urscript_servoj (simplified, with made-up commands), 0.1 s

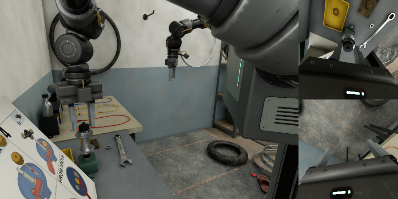R joints -19 125 14 117 -67 26 133, 396 -495 1008, 0 0 -100, 0 100 0, 110. L joints 115 20 -117 98 -69 21 -49, 542 175 950, 0 0 -100, -57 -82 0, 36. Torso joints 667. Camera 231 547 1146, 28 -92 -26, -96 -29 1
right: servoj([-0.3246, 2.1857, 0.2485, 2.0419, -1.1672, 0.4484, 2.3146])
right: rq_move(0)
left: servoj([2.0143, 0.3532, -2.0420, 1.7086, -1.2083, 0.3729, -0.8482])
left: rq_move(170)
set_torso([0.667])

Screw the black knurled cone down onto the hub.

right: servoj([-0.3223, 2.1857, 0.2476, 2.0409, -1.1686, 0.4503, 2.3126])
left: servoj([2.0062, 0.3566, -2.0238, 1.7064, -1.2270, 0.3680, -0.3155])
set_torso([0.666])
